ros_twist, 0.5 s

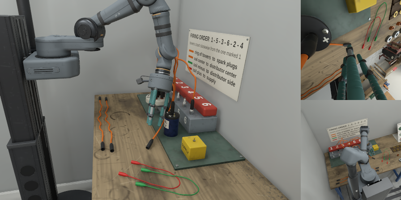R 433 -261 109, -27 -29 -92, 33 -92 20, 43. Base. Camera 174 -991 515, 29 88 -37, 95 -31 3

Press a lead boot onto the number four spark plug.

twist: {linear: {x: 0.004, y: 0.002, z: -0.040}, angular: {x: 0.00, y: 0.03, z: 0.01}}
gripper: {position: 0.043}
cmd_vel: {linear: {x: 0.000, y: 0.000}, angular: {z: 0.000}}
